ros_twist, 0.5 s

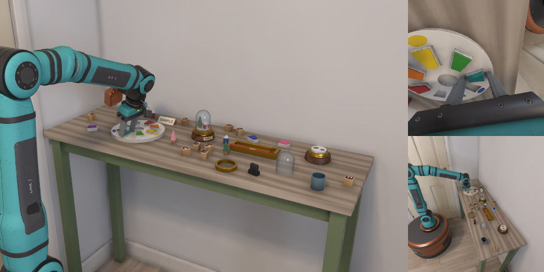R 637 12 30, 6 33 -94, -98 19 0, 49. Camera -723 -836 662, 86 34 -38, 37 -93 1

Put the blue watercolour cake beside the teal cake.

twist: {linear: {x: 0.006, y: -0.023, z: 0.109}, angular: {x: 0.02, y: 0.00, z: -0.23}}
gripper: {position: 0.049}
